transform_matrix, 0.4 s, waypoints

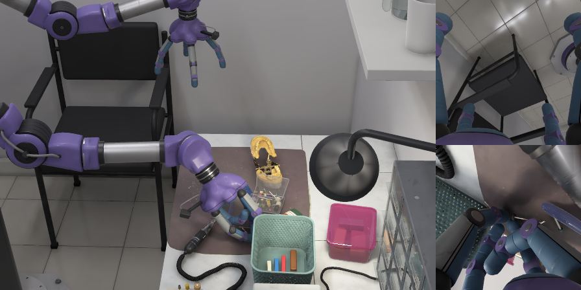R 798 -468 18, 50 -43 -75, 64 77 0, 2, tips 0 -12 179, -26 0 113, 0 10 179, -22 -1 179. L 736 258 130, 0 0 -100, 0 -100 0, 195, tips 0 110 179, 110 0 179, 0 -110 179, -110 0 179. Camera 533 -1718 1186, 12 81 -57, 99 -16 -2
right matrix: -0.579 0.643 0.501 0.798 0.482 0.766 -0.426 -0.468 -0.658 -0.005 -0.753 0.018; gripper: 0.002; thumb: 0.000 -0.012 0.179; index: -0.026 0.000 0.113; middle: 0.000 0.010 0.179; ring: -0.022 -0.001 0.179
left matrix: 1.000 0.000 0.001 0.736 0.000 -1.000 0.001 0.258 0.001 -0.001 -1.000 0.130; gripper: 0.195; thumb: 0.000 0.110 0.179; index: 0.110 0.000 0.179; middle: 0.000 -0.110 0.179; ring: -0.110 0.000 0.179

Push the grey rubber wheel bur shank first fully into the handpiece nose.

right matrix: -0.578 0.643 0.502 0.799 0.482 0.766 -0.426 -0.468 -0.658 -0.005 -0.753 0.018; gripper: 0.009; thumb: 0.000 -0.018 0.180
left matrix: 1.000 0.000 0.001 0.736 0.000 -1.000 0.000 0.258 0.001 0.000 -1.000 0.130
